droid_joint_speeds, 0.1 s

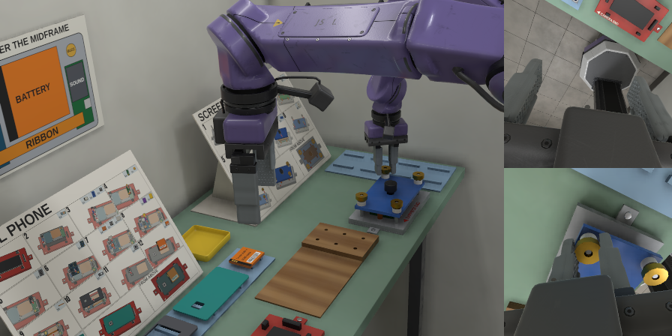R joints 132 18 -31 109 39 -28 18, 377 -485 70, 0 0 -100, -96 -28 0, 25. L joints 152 36 33 89 -13 -101 57, 517 277 395, 0 0 -100, 0 -100 0, 94. Torso joints 797. Base. Camera 328 1031 803, 22 -88 -43, -97 -21 -7

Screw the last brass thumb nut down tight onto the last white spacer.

[-0.20, -0.29, -0.14, -0.02, 0.66, -0.23, 1.68, 1.00, 0.00, 0.00, 0.00, 0.00, 0.00, 0.00, 0.00, 0.00, 0.000, 0.000, 0.000, 0.00]
